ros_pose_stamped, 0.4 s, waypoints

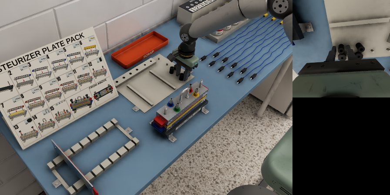R 615 48 886, 0 0 -100, 100 0 0, 34. Base. Camera 95 825 1724, 47 -50 -73, -70 -71 4
pose: {position: {x: 0.6154, y: 0.0476, z: 0.8861}, orientation: {x: -0.707, y: -0.707, z: 0.002, w: 0.001}}
gripper: {position: 0.0338}
base: {forward: 0.0000, left: 0.0000, turn_left: 0.000}

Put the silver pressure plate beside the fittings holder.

pose: {position: {x: 0.6154, y: 0.0475, z: 0.8966}, orientation: {x: -0.707, y: -0.707, z: 0.001, w: 0.000}}
base: {forward: 0.0000, left: -0.0002, turn_left: 0.000}
